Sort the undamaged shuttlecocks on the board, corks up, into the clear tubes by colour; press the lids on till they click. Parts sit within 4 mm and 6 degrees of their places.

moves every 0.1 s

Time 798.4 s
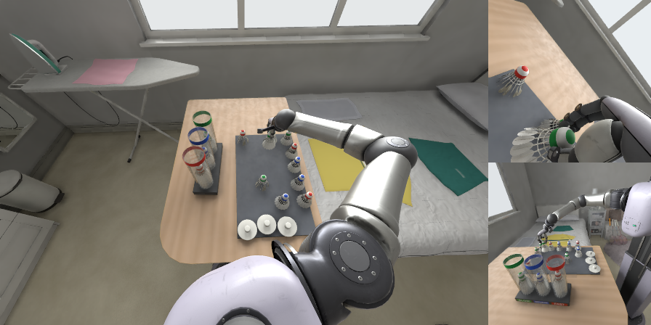C557 R530639380500600500492500600021t513520604i520554605m506553606r491534553e584576304 E479557

R451446501500488500500
R449447501500488500500
R448448501500488500500
R447449501500489500500
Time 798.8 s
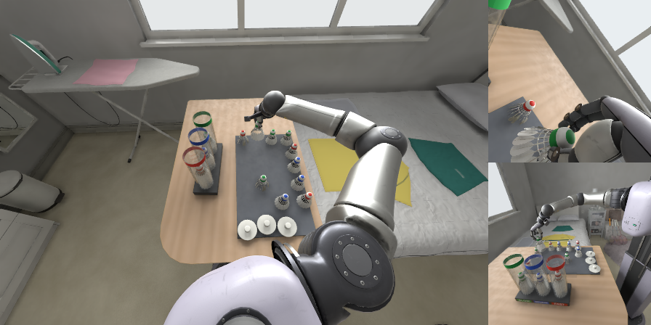C557 R514623381500600500479500598021t513520604i520554605m506553606r491534553e578573309 E479557

R446450501500489500500
R445452501500489500500
R443454501500488500500
R442455501500488500500
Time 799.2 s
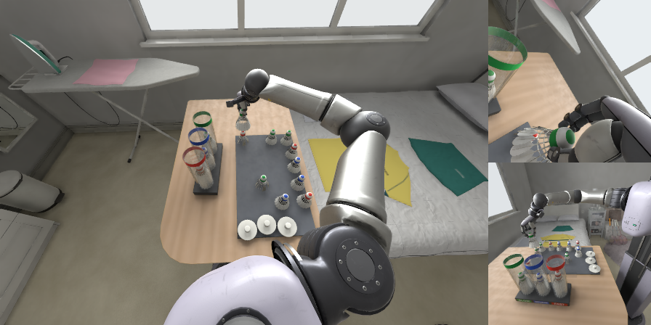C557 R497608381500600499468500595021t513520604i520554605m506553606r491534553e568568315 E479557

R440458501500488500500e455487517
R438461501501489500500
R436465500501489500500
R434471500501489500500
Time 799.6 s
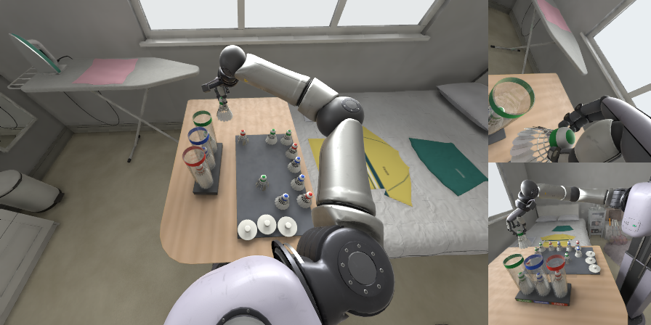C557 R478596382500600500456500590021t513520604i520554605m506553606r491534553e553562320 E479557

R435481501500489500500
R439492501500491500500
R450503500
R464509500
